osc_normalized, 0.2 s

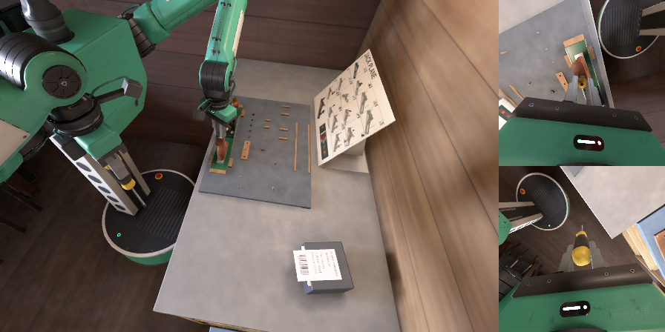R 375 -256 335, 0 1 -100, 94 -35 -1, 28. L 453 67 149, 0 -1 -100, -94 35 0, 17. Base. Camera 694 -435 716, -15 57 -81, 95 31 4

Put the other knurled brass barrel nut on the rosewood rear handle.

[0.000, 0.000, 0.000, 0.000, 0.000, 0.000, 1.00, -0.003, 0.001, -0.027, 0.000, 0.000, 0.000, 1.00, 0.000, 0.000, 0.000]
